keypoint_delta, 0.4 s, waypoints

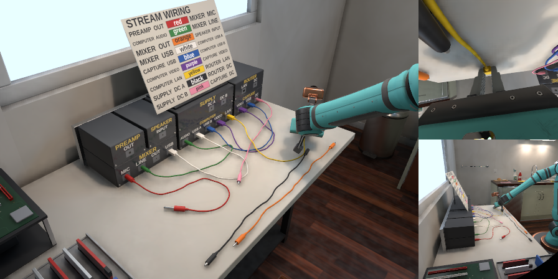R 363 661 1043, 22 64 73, -96 0 29, 15. Camera 677, 0 56 83, 100 0 0

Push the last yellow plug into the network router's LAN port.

R496436520455508507481508493
